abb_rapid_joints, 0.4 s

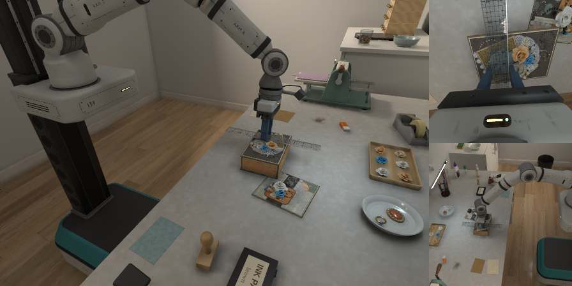R joints -16 64 68 -7 49 19, 712 162 820, 0 -10 -100, 2 -100 10, 37. Torso joints 552. Camera 893 -518 1221, -41 74 -53, 89 46 -4
MoveAbsJ [-15.7,64.1,67.9,-7.0,49.5,19.0], vmax, fine, tool0;
g_MoveTo 36.8;
Set_torso [552.1];

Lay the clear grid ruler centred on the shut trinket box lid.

MoveAbsJ [-15.7,64.2,67.8,-7.0,49.5,19.0], vmax, fine, tool0;
g_MoveTo 46.8;
